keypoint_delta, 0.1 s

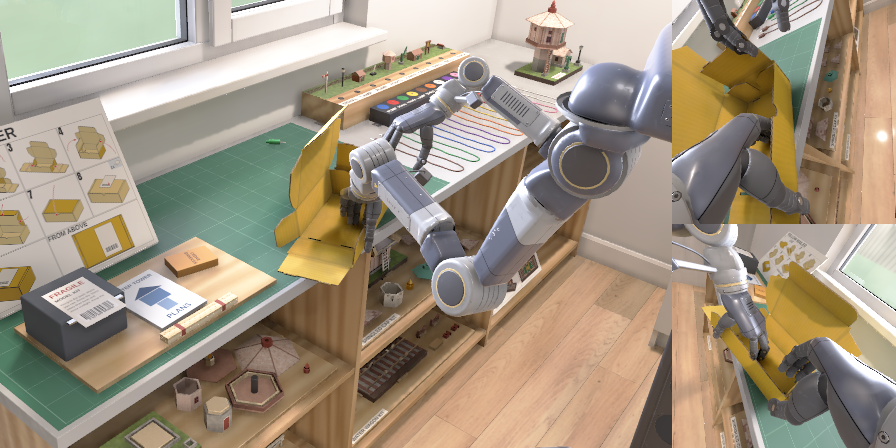R 190 694 1460, -12 97 -21, -98 -15 -15, 39, tips 15 20 125, 21 74 125, 4 74 125, -12 75 122, -28 74 109. L 110 794 1335, -1 100 -6, 5 -6 -100, 96, tips 16 9 123, 20 -103 125, 1 -108 123, -13 -104 122, -28 -102 103. Base. Camera 1572, 3 50 86, 100 -6 0

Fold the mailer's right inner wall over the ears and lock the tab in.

R483510491500496487508502505t500505499i500499500m500499500r500499500l501501500 L502512502503493489508505488t499500500i500501500m503504502r500500500l500500500 B500500500
